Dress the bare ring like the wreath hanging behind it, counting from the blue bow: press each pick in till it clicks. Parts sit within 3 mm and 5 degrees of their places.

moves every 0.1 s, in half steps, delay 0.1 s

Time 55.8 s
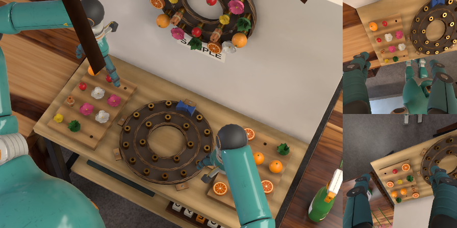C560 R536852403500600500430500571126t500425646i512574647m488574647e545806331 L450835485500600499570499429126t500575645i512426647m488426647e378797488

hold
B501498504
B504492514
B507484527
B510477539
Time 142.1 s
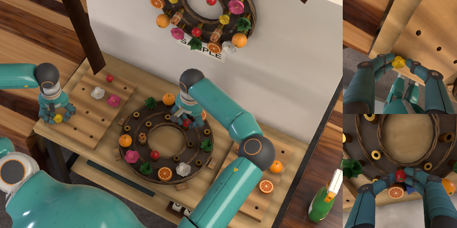C560 R516892472498600502422498562015t500483644i512516645m488515646e554820408 L413893477500600500600500503020t500518645i512482646m488481646e343819457

R500522500 Lt500490497
R500514500t500523489i500482494m500482493 Lt500491497i500507498m500507498
R500508500t500518492i500486495m500486495 L500500502t500492497m500506498
R500504500t500506498i500495499m500495499e496494501 L500488502t500493498i500506499
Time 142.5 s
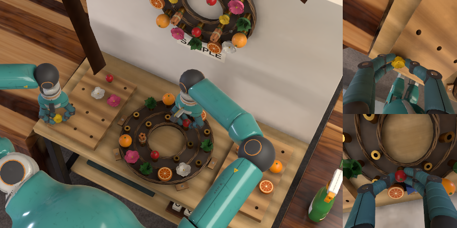C560 R516892472498600501422498562015t500484644i512516645m488515646e554820408 L413893477500600500600500503018t500517645i512483646m488482646e343820457

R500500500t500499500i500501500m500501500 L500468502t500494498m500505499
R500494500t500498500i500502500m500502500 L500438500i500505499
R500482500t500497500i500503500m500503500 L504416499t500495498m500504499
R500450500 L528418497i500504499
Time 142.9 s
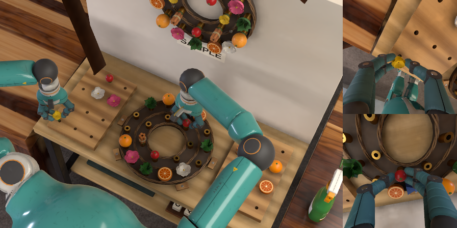C560 R516891472498600501422498562020t500481644i512518646m488518646e554818408 L413884477500600500600500503018t500517645i512483647m488481646e342819455

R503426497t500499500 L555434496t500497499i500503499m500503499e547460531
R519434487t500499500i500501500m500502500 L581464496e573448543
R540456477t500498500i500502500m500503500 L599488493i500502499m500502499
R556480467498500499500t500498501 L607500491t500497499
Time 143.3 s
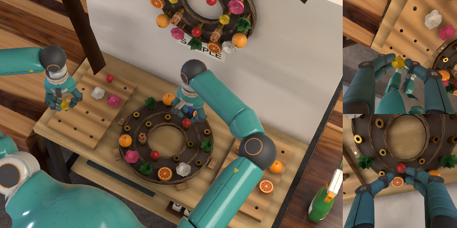C560 R518878470498600501422498563023t500479645i512520646m488520646e556813403 L427872477500600500600500503019t500518645i512483647m488481646e357809464

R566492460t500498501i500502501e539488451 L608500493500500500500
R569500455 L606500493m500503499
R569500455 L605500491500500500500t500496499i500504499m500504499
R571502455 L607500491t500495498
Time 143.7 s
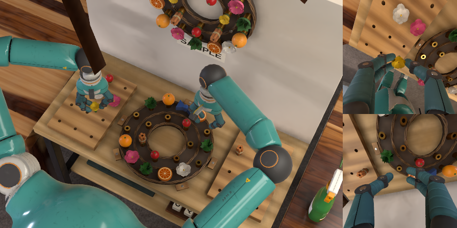C560 R533876461499600500422499563028t500477645i512522647m488522646e565812391 L450872475499600499600501503019t500518645i512483646m488481646e380802473

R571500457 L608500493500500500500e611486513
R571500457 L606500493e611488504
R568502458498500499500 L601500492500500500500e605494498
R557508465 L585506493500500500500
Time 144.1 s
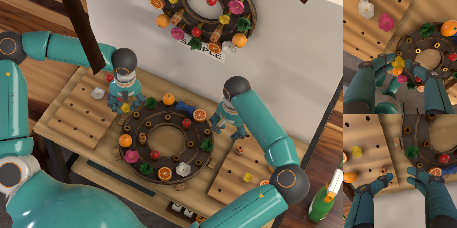C560 R548876451499600500422499563028t500477645i512522647m488522646e573813379 L474872474498600499600502502018t500517645i512483646m488481646e404800474

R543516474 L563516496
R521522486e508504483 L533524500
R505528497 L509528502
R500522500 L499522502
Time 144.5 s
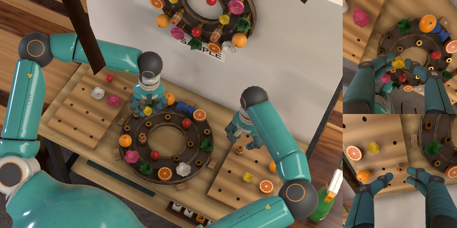C560 R556880447499600499422500562028t500477645i512522647m488522646e575815375 L485876473498600499600502503018t500517645i512483646m488481646e414802475

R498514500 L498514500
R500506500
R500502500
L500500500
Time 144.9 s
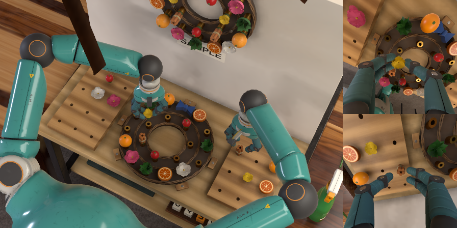C560 R556882447499600499422500563028t500477645i512522647m488522646e575815375 L485878473498600499600502502018t500517645i512483646m488481646e414803475

hold
R500502500 L500504500
R500510500 L501518504500500502500
R500520500 L500534506
R500530500 L500542506
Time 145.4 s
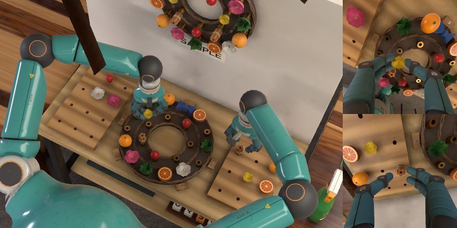C560 R556884447499600499422500563028t500477645i512522647m488522646e575816376 L485881474497600499600503502018t500517645i512483646m488481646e415805476

R498532500t500504500i500495500m500497500 L499538502t500493498i500506498m500506498
R500526500t500505500m500496500 L500532500t500486495i500512496m500512496
R500518500t500505500i500494500 L500526500t500479490i500517493m500517493
R500510502t500504500i500496500m500496500 L500524500
